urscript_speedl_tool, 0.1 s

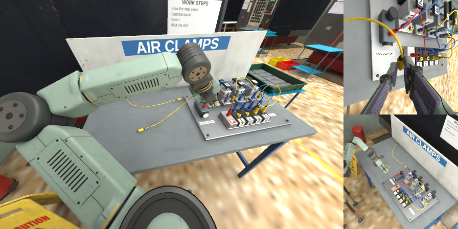R 162 297 383, 46 79 41, 82 -55 14, 12. Base. Head -4 44. Camera 492, 0 69 72, 100 0 0

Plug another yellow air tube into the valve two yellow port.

speedl(in_tool([-0.156, 0.210, 0.117, -0.04, 0.84, 0.23]), a=5)
rq_move(255)
set_base([0.000, 0.000, 0.00])
set_head([0.00, 0.00])
